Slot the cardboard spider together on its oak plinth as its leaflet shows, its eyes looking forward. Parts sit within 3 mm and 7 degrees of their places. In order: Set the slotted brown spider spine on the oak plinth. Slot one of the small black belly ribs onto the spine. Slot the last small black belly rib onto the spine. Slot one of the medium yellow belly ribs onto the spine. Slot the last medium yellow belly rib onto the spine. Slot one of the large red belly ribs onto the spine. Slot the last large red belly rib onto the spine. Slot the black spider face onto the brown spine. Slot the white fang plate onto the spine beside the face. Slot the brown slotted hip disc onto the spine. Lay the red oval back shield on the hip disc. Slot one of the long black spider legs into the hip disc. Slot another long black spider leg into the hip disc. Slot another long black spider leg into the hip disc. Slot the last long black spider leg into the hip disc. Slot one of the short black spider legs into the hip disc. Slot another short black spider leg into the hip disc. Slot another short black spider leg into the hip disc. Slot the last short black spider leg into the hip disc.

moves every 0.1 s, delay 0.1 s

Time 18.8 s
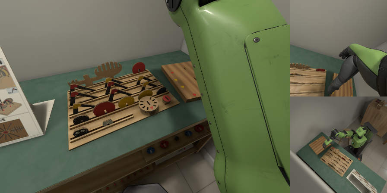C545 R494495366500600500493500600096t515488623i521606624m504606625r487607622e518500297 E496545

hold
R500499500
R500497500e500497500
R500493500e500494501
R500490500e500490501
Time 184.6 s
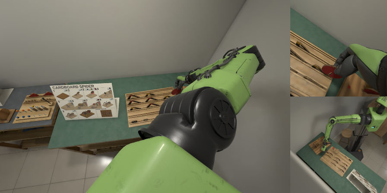C559 R566678381492599485478513597002t515537624i524554626m506554625r490542556e583568324 E448558

R549484513501503500500
R549483510501504499500
R549483509502505498500
R549484508504506497500
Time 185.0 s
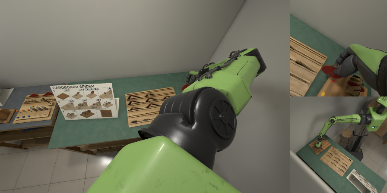C559 R588672387490599486482512598002t515537624i524554626m506554625r490542556e584570322 E448558

R549486505505507495500
R546491503506508494500
R541496500507508493500
R532502498506508493500
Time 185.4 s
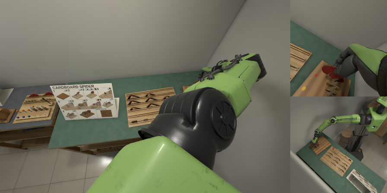C559 R609666389495600493493506600002t515537624i524554626m506554625r490542556e586573319 E448558

R522505498505506494500
R511503499
R504501499501501499500
hold
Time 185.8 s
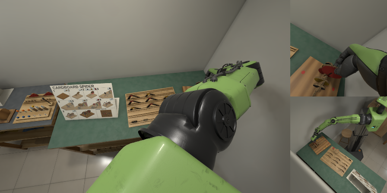C559 R619667389503600500501500600002t515537624i524554626m506554625r490542556e587577316 E448558

hold
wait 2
R499501500
R498503500501500500500
hold
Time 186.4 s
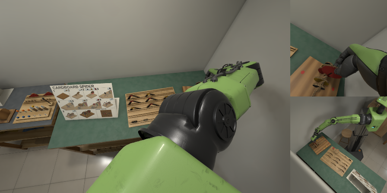C559 R619668389503600501502499600002t515537624i524554626m506554625r490542556e587577316 E448558

hold
R500500500
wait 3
R500502500e500502501
R500509500e500509501
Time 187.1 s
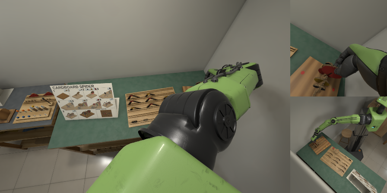C559 R619668389503600502502498600002t515537624i524554626m506554625r490542556e586578316 E448558

R500517500e500517500
R500522500e500521500
R500523501e500522500
R500519500e500519501
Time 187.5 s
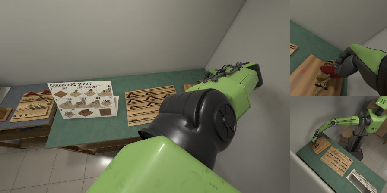C559 R619668389503600501502499600002t515537624i524554626m506554625r490542556e586577316 E448558

R500512500e500512501
hold
hold
hold
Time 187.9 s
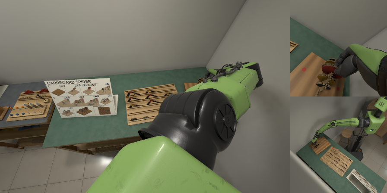C559 R619668389503600501502499600002t515537624i524554626m506554625r490542556e586578316 E448558

hold
hold
R500504500t502510496i498493497m500494497r500501499e500504500
R499510500e500510500
R500514500e500514500
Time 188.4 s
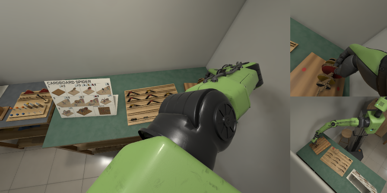C558 R619668389503600501502499600002t515537624i523554625m506554625r490543556e586578316 E448558

R500512500e500512500
hold
hold
hold
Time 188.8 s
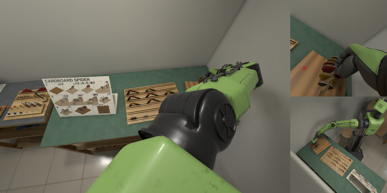C559 R619668389503600501502499600002t515536624i523553625m507553625r490543555e586578316 E448558

hold
Rt501508498i500496499m499497499
Rt500502500i500499500m500499500
Rt500499500i500501500m500501500
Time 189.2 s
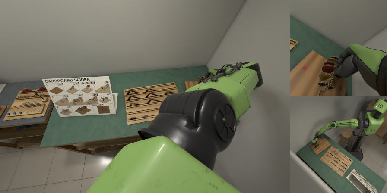C559 R619668389503600501502499600002t515536624i523553625m506553625r490543555e586578316 E448558

Rt500497500i499502500m500502500
Rt500497499i500503499m500503499
Ri500502500
Rt500498500i500502500
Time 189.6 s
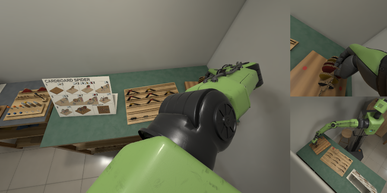C559 R619668389503600501502499600006t515534624i523555625m506555625r490543555e586578316 E448558

Rt500501501i500503501m500503501r500498504
Rt500501501i500503500m500503501r500497506
Rm500503501r500498508
hold
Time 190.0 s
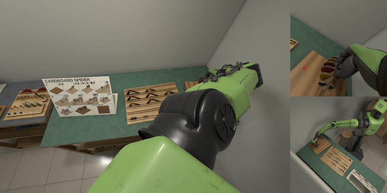C559 R619668389503600501502499600011t515533624i523559626m506559625r490541559e587578316 E448558

hold
R500499500
R500495500e500495500
R500488500e500488500
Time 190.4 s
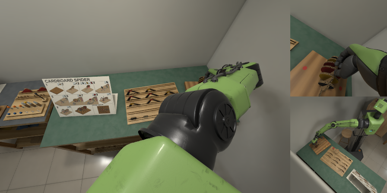C559 R619668389503600501502499600012t515533625i523560625m507560625r490541564e586578316 E448558

R499484499r500500501e500484500
R499488499
Rr500500502
hold
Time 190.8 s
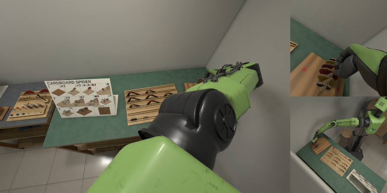C558 R619668389503600501502499600011t515534625i523560625m507560625r490541565e587578316 E448558

hold
hold
hold
R489500495497498504500t500496500i500505500m500504500
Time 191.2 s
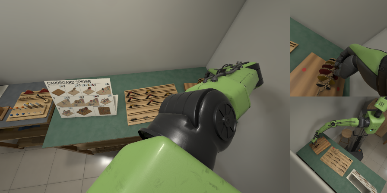C559 R619668389502600501502499600011t515534625i523560625m507560625r490541566e586578316 E448558

R477502492494495508500
R468503489492493511500
R462504487491493512500
R457505485490493512500
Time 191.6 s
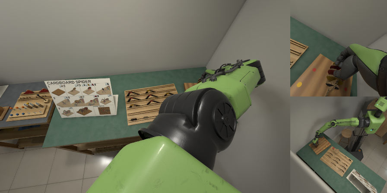C559 R610668386492599493495506600019t515530625i523564625m507564625r490541566e587575317 E448558

R454506483491493512500
R453507482491494512500
R454509481492495510500
R454511482493495508500
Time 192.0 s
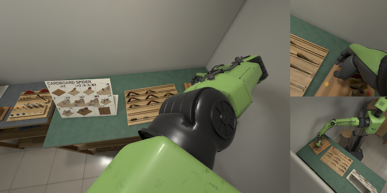C559 R590672379477595479483518597020t515530625i523565625m507564625r490541566e587573318 E448558

R453511483495496507500
R453511482495497506500
R454511480496497505500
R455510479497498504500
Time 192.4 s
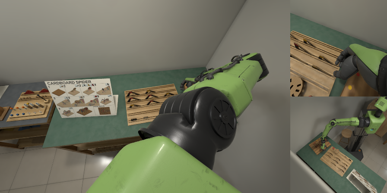C559 R570677370468590469475524594020t515530625i523565625m507564625r490541566e586571319 E448558

R454509479498499504500
R454507478500500503500
R454506476501500503500
R455504474
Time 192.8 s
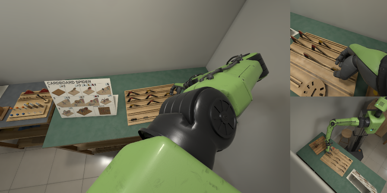C559 R550680361464587466472525593020t515530625i523565625m507564625r490541566e586572319 E448558

R455502473501501502500
R456500473502502503500
R456497473503502504500
R457495472504502504500
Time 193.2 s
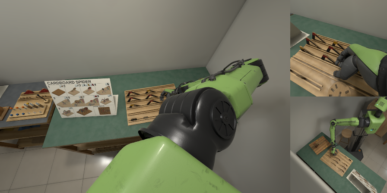C559 R530681350461586468473522594020t515530625i523565625m507564625r490541566e588575315 E448558

R458494471504503505500
R458494471504503506500
R457494472505503507500
R456495474505504508500
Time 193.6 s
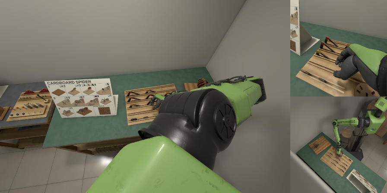C559 R511679338454585475475514596020t515530625i523565625m507564625r490541566e590587304 E448558

R456497475504504508500
R458499478504503508500
R462500481504502508500
R469500485503501506500
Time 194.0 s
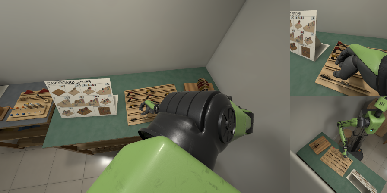C558 R492678328443580484479505598020t515530625i523565625m507564625r490541566e584607283 E448558

R477501489502501505500
R488500495
R497500498
hold
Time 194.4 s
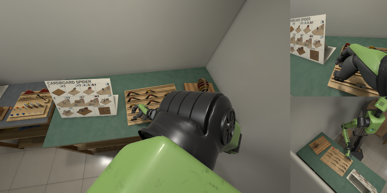C558 R481678323437577487481501598020t515530625i523565625m507564625r490541566e577616271 E448558

hold
hold
hold
R500502500
R500509500e500509500
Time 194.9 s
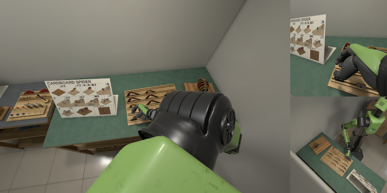C558 R481678323437577487481501598020t515530625i523565625m507564625r490541566e577616271 E448558

R500517500e500518501
R500522500e500522501
R500520501e500521501
R500515500e500516501
